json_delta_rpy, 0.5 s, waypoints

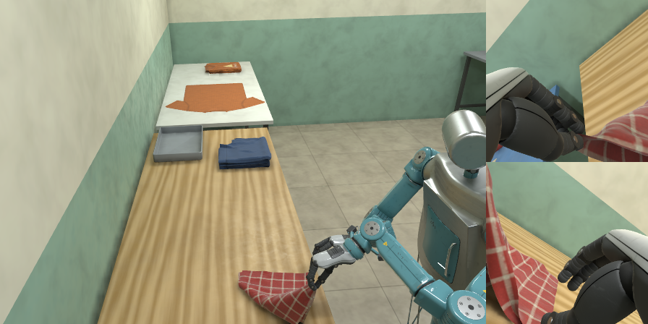R 542 -4 85, 58 9 -81, 81 -16 56, 39, tips 15 19 125, 21 74 126, 4 74 126. L 628 183 182, 31 6 -95, -93 -19 -31, 0, tips 14 -40 124, 22 -53 126, 4 -52 126. Base. Camera 890 1010 1018, -7 -88 -46, -100 9 -2

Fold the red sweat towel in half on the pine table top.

{"right": {"position": {"x": -0.2, "y": 16.1, "z": -19.8}, "rotation": {"roll": 2.5, "pitch": -5.3, "yaw": -4.9}, "thumb": {"thumb_x": 0.1, "thumb_y": 0.2, "thumb_z": 0.0}, "middle": {"middle_x": 0.0, "middle_y": -0.5, "middle_z": 0.0}}, "left": {"position": {"x": 0.0, "y": -0.1, "z": -0.1}, "thumb": {"thumb_x": 2.5, "thumb_y": -13.3, "thumb_z": -4.7}, "index": {"index_x": -2.7, "index_y": 11.5, "index_z": -4.6}, "middle": {"middle_x": 0.3, "middle_y": 5.4, "middle_z": -2.8}}}
